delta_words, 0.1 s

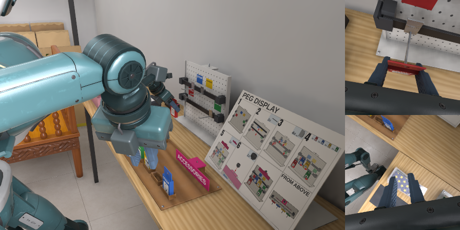R -50 266 423, 10 91 40, 96 1 -28, 22. L 9 486 1231, 56 78 28, 45 0 -89, 49. Base. Camera 574, 0 39 92, 100 0 0

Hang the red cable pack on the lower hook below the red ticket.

R right 0 L right 9 down 3 away 5 tipaway 0 close 2 B500500500
